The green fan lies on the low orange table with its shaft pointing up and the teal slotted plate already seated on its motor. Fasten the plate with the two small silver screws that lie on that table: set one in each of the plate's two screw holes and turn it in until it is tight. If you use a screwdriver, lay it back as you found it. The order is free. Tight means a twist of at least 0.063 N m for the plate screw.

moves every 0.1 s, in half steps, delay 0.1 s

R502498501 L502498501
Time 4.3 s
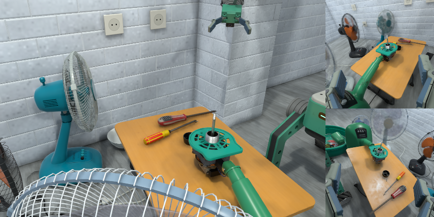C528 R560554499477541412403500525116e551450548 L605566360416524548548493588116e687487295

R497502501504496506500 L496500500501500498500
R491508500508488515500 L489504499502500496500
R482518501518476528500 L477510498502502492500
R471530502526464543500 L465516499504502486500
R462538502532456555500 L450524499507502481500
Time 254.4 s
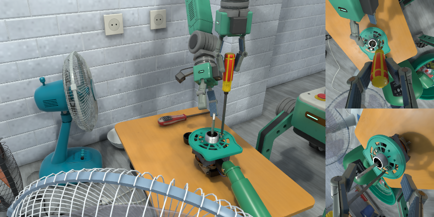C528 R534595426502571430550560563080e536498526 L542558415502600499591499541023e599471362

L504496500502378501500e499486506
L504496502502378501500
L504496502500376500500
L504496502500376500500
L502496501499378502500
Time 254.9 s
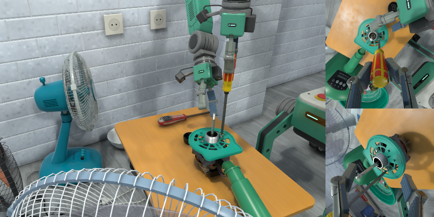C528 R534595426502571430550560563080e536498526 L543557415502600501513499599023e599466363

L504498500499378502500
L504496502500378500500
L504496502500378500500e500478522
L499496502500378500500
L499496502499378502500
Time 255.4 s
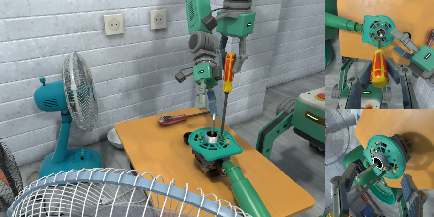C528 R534595427502571430550560563080e536498526 L542558416500600501411499546023e599460368

L499496502499376502500
L502496501501384503500
L502496501502428501500
L501498498500472500500
hold
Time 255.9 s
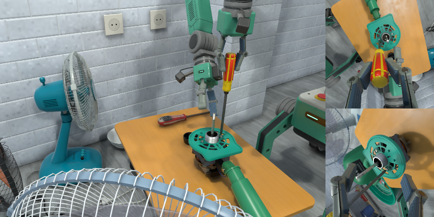C528 R534595427502571430550560563080e536498526 L542558416498600501402498481023e599456372

L503496499
hold
L502500501
L502504501500508500500
L503504499500550500500
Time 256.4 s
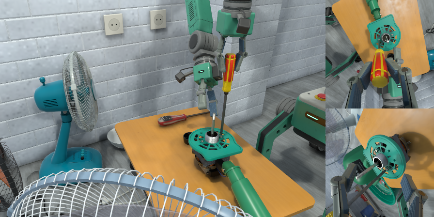C528 R534595426502571430550560563080e536498526 L542559416499600500401499483023e599457372

L503500497500596500500
L503500497501618498500
L505502498501622498500
L505502498501624498500e499532482
L503502497503624499500
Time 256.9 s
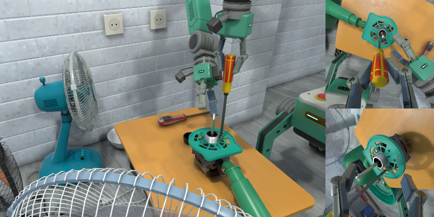C528 R534595427502571430550560563080e536498526 L543559416500600501432499573023e599463367

L503502497501624498500
L503502497501624498500
L503502497501624498500
L502502496501624498500
L501502498501624498500
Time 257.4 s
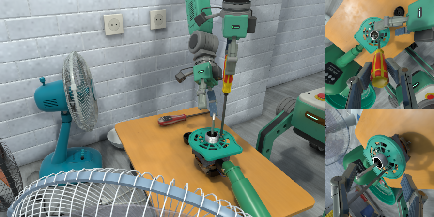C528 R534595427502571430550560563080e536498526 L542559415501600500536500593023e599468363

L501502498501624498500e500518500
L501502498501626498500
L502502501500626500500
L502502501500624500500
L502502501500624500500
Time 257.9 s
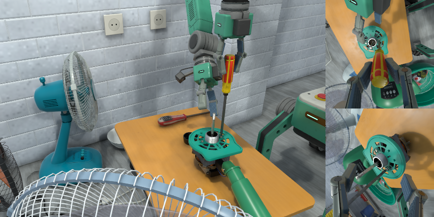C528 R534595427502571430550560563080e536498526 L542559415501600498600499508023e599472362

L502502501501624498500
L502502501498624499500
L502502501500624500500
L502502501500624500500
L502502501500624500500
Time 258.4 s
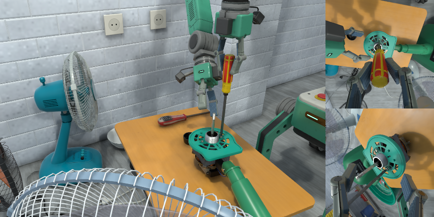C528 R534595426502571430550560563080e536498526 L542559415499600498551499414023e599475361

L501502503498616499500
L502496501500576500500
L503490499500522500500
L503488499500456500500
L503492499500406500500
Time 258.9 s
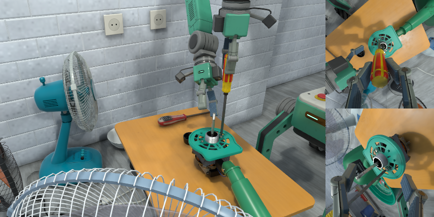C528 R534595426502571430550560563080e536498526 L542558415499600498512498401023e600475360

L503496499500384500500
L502496496499378502500
L502496496499378502500
L503496497501378503500e499488506
L503496497502378501500
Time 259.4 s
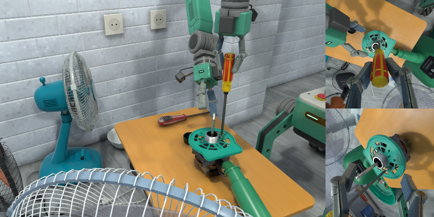C528 R534595426502571430550560563080e536498526 L542558415500600498594499465023e599472362

L504496500502378501500
L504496500500378500500
L504496500500378500500
L504496500499376502500
L504498500499376502500
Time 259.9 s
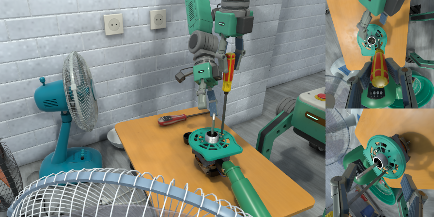C528 R534595427502571430550560563080e536498526 L542558415502600499572499569023e599469363

L504496502502378501500
L504496502502378501500
L504496502500378500500e498482514
L504496502500378500500
L501494503499378502500
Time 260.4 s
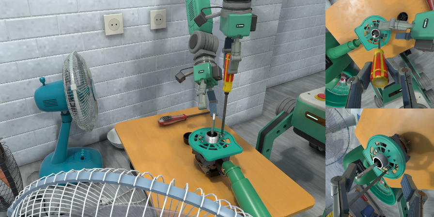C528 R534595426502571430550560563080e536498526 L543557415501600501469499595023e599464365

L502498501500378500500
L502496501500378500500
L502496501500376500500
L499496502499376502500e499476532
L499498502499386502500
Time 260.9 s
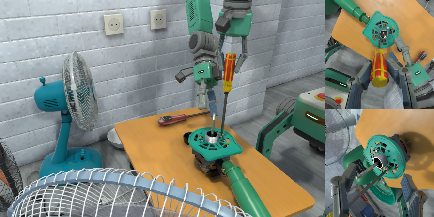C528 R534595426502571430550560563080e536498526 L542558416499600501401499513023e599458370

L500496500500428500500
L503496499500472500500
hold
hold
L501502498
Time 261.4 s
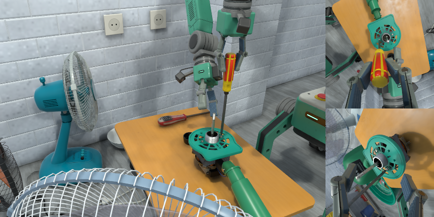C528 R534595427502571430550560563080e536498526 L542558416499600500402499481023e599456372

L501506498500508500500
L503504499500550500500
L504500500500594500500
L505502498500618500500
L503502497501624498500
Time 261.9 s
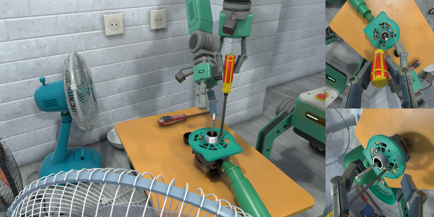C528 R534595426502571430550560563080e536498526 L542559416499600500407499536023e599460369

L503502497501626498500
L504502495503624499500
L504502495503624499500
L503502497501624498500
L503502499500626500500e500522496
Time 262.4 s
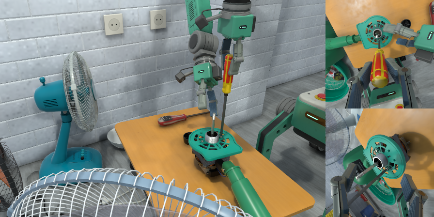C528 R534595426502572430550560563080e536498526 L542559415501600501492500600023e599467364

L503502497501626498500
L501502498501624498500
L501502498501624498500
L501502498501624498500
L501502498500624500500
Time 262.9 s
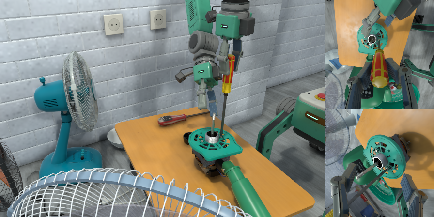C528 R534595427502571430550560563080e536498526 L542559415501600499586499550023e599471362

L500502500500624500500
L500502500500624500500
L502502501500624500500
L502502501500624500500
L502502501500624500500
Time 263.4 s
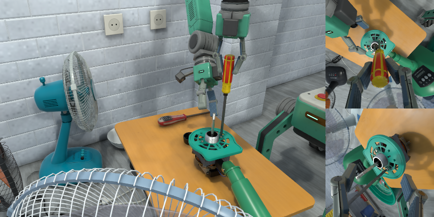C528 R534595427502571430550560563080e536498526 L542559415500600498583499444023e599474361

L502502501500626500500
L502502501500624500500
L501500503500616500500
L502496501500576500500
L502490501500522500500
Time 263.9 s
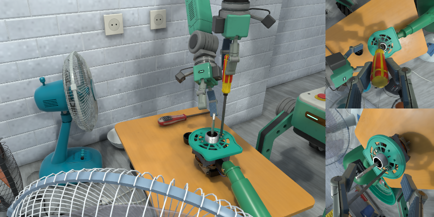C528 R534595427502571430550560563080e536498526 L542559415499600498500498400023e600476360

L503488499500456500500
L501492498500406500500
L502496496499382502500e497490512
L503496497499378502500
L503494497501378503500
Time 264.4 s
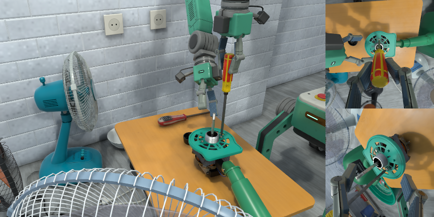C528 R534595426502571430550560563080e536498526 L542558415500600497569498428023e599473361

L503498497502378501500
L503496497502378501500
L504496500500376500500
L504496500500376500500e497490512
L504496500500378500500
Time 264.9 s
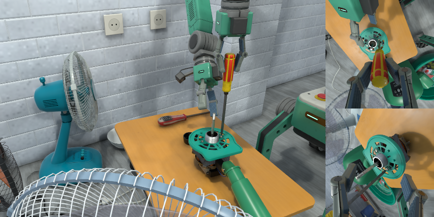C528 R534595426502571430550560563080e536498526 L542558415502600499595499531023e599471362

L504496500499378502500
L504496500499378502500
L504496502501378503500
L504496502502378501500
L504496502500376500500
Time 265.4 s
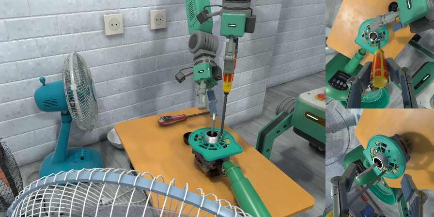C528 R534595426502571430550560563080e536498526 L543558415501600501514499599023e599467363

L504496502500376500500
L501496503499378502500e498480519
L502496501500378500500
L501496503500378500500
L502498501502376501500
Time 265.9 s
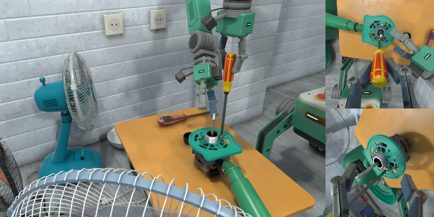C528 R534595426502571430550560563080e536498526 L543558416500600501417499555023e599461367

L500496500499376502500e498478530
L500496500499386502500
L500496500500428500500
L503498499500472500500
hold
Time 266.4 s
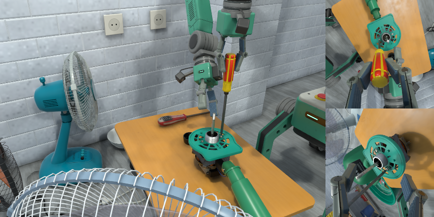C528 R534595427502571430550560563080e536498526 L542558416499600500402499481023e599456372

hold
L502500501
L502504501500508500500
L503504499500550500500
L503500499500594500500
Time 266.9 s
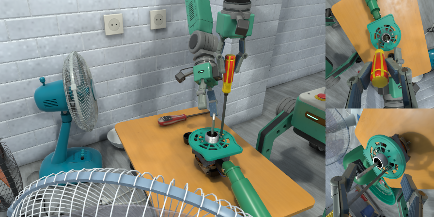C528 R534595427502571430550560563080e536498526 L542559416499600500400499495023e599458372

L505500498500618500500
L505502498500624500500
L503502497501624498500
L503502497501624498500e500530485
L503502497501624498500
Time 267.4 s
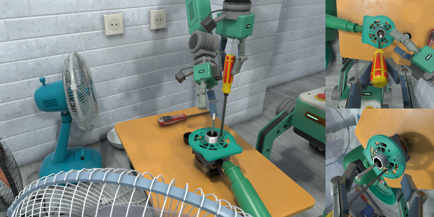C528 R534595426502571430550560563080e536498526 L543559415500600500450500587023e599464366

L503502497501624498500
L502502496501624498500
L502502496501624498500
L502502496501622498500
L502502496501624498500
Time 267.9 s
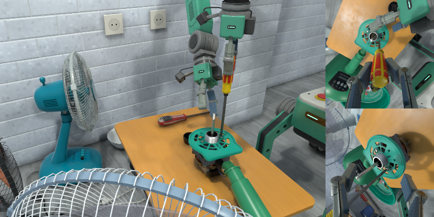C528 R534595427502571430550560563080e536498526 L542559415501600500556500583023e599469363

L501502498501624498500
L500502500500624500500
L500502500500624500500
L500502500500624500500e498512506
L500502500500624500500
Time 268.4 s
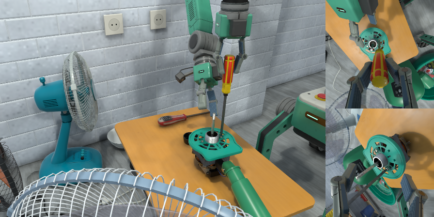C528 R534595426502571430550560563080e536498526 L542559415501600498597499474023e599473362

L502502501500624500500
L501502503500624500500
L501502503500624500500
L501502503500624500500
L504500502500616500500
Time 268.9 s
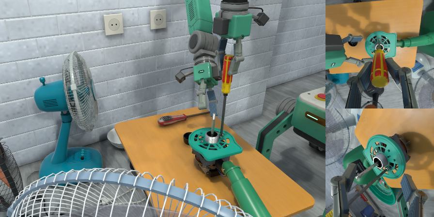C528 R534595427502571430550560563080e536498526 L541559415500600498530498405023e599475361

L504496502500574500500
L503490499500520500500
L501488498500456500500
L502492496499406502500
L503496497499382502500
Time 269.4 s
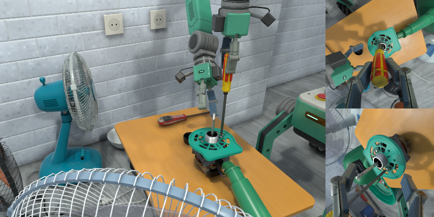C528 R534595426502571430550560563080e536498526 L541558415499600498532498405023e599475361

L503496497502378501500
L503496497502378501500
L503496497500378500500
L503496499499378502500
L503496499499378502500e499490508
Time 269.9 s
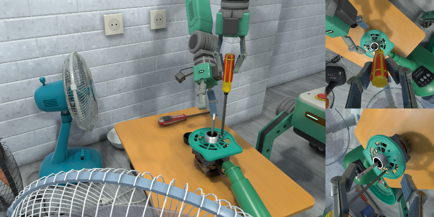C528 R534595426502571430550560563080e536498526 L542558415501600498599499487023e599472362

L504496500502378501500
L504496500502378501500
L506498501499378502500
L506496501500376500500e497484512
L504496502500376500500
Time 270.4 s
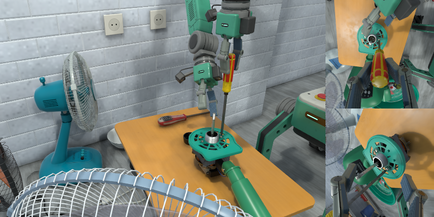C528 R534595426502571430550560563080e536498526 L543558415502600500555499584023e599468363

L502496501500378500500
L504496502499378502500
L504496502499378502500
L501494503499378502500
L501496503502378501500
